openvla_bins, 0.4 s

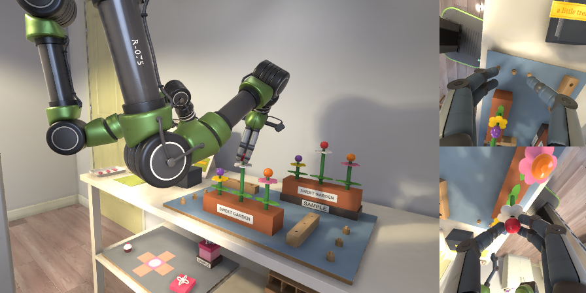R 70 28 736, -29 93 20, -13 17 -98, 19, tips 0 -21 145, 12 17 147, -12 14 147. L -122 41 900, -10 98 20, 51 -12 85, 47, tips 0 33 145, 12 -31 147, -12 -32 147. Camera 1114, 3 -99 -16

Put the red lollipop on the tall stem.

128 117 126 128 128 128 56 128 122 128 128 134 128 128 133 128 128 128 128 128 128 128 96 128 128 128 128 128 128 128 128 128
